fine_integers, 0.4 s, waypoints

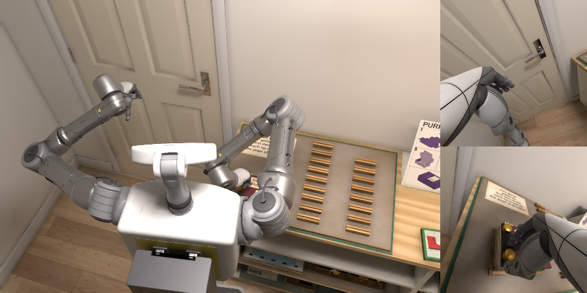R 448 -92 95, 0 0 -100, 83 -56 0, 31, tips 15 27 134, 26 74 136, 7 74 135, -11 43 72. L 585 337 397, 0 0 -100, -100 0 0, 104, tips 9 10 133, 25 -112 135, 7 -113 135, -11 -113 131. Base. Camera -467 -243 1523, 61 14 -78, 15 -99 -6
44758,-9210,9529,27739,14738,10,3056,1475,2725,13387,2618,7411,13555,674,7392,13526,-1074,4328,7153,58475,33712,39677,22197,-22179,-2,10370,877,989,13310,2492,-11247,13484,653,-11255,13531,-1135,-11324,13129,0,0,0

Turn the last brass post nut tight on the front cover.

44814,-9363,9640,19345,24718,-45,3062,1446,2660,13391,2616,7415,13553,674,7462,13526,-1074,4300,7077,58486,33673,39700,22212,-22190,-18,10370,877,988,13310,2492,-11247,13484,654,-11254,13532,-1135,-11324,13129,-1,11,2
